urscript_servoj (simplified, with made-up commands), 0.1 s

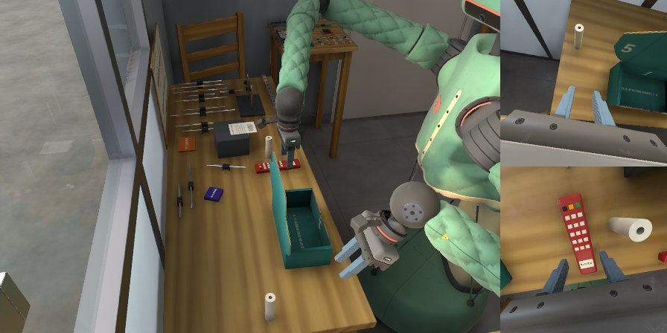R joints 111 13 -109 109 -75 70 -110, 617 147 820, 0 0 -100, 34 -94 0, 58. L joints 122 116 -103 140 73 -85 38, 450 606 900, 52 13 -84, 25 -97 0, 32. Torso joints 462. Camera 549 1139 1601, 15 -76 -64, -98 -17 -2
right: servoj([1.9340, 0.2284, -1.9100, 1.9028, -1.3073, 1.2253, -1.9214])
right: rq_move(120)
left: servoj([2.1321, 2.0194, -1.7900, 2.4382, 1.2781, -1.4918, 0.6577])
left: rq_move(180)
set_torso([0.462])

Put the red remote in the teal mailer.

right: servoj([1.9103, 0.2237, -1.9255, 1.9010, -1.3380, 1.2097, -1.9198])
